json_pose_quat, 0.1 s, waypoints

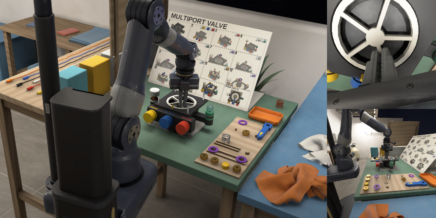R 453 -97 102, 0 0 -100, 39 -92 0, 5. Base. Camera -966 -470 870, 84 27 -48, 32 -95 4
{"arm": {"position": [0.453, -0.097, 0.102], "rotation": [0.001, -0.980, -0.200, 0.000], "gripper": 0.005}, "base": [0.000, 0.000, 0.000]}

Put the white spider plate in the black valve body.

{"arm": {"position": [0.453, -0.096, 0.084], "rotation": [0.001, -0.980, -0.200, 0.002], "gripper": 0.003}}
